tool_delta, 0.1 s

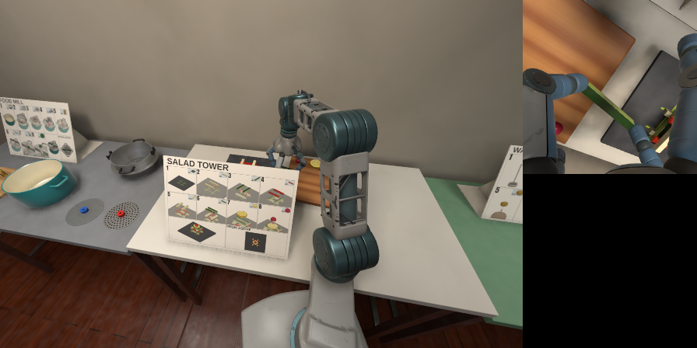R 98 571 613, 0 100 -1, -89 0 46, 80, tips 0 -49 157, 107 0 150, 0 50 158, -107 0 151. Base. Camera 670, 0 71 71, 100 0 0

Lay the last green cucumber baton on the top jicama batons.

R503551497500499488485t500504499i500500500m500493498r500500500 B500500500
